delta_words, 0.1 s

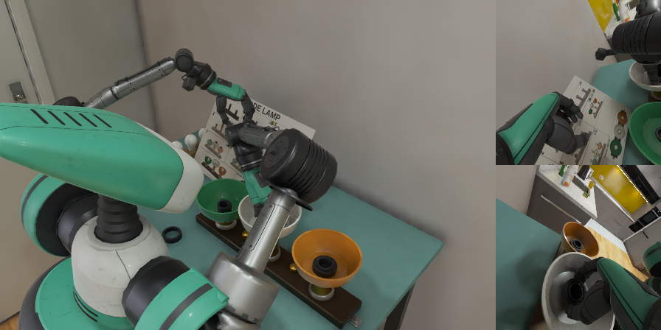R 45 675 740, -1 100 -1, 52 -1 -85, 48, tips 15 13 124, 24 76 125, 6 76 125, -10 43 56, -22 42 51. L -38 549 997, 15 99 0, -99 15 1, 27, tips 15 -25 125, 21 -68 125, 4 -67 125, -13 -68 122, -27 -71 109. Base. Camera 823, -1 57 82, 100 1 0

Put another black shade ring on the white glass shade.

R up 1 near 1 cw 8 close 15t501522497i498490499m500490497r500500500l500500500 L right 0 close 1t500500500i500499500m500500500r500499500l500500500 B500500500
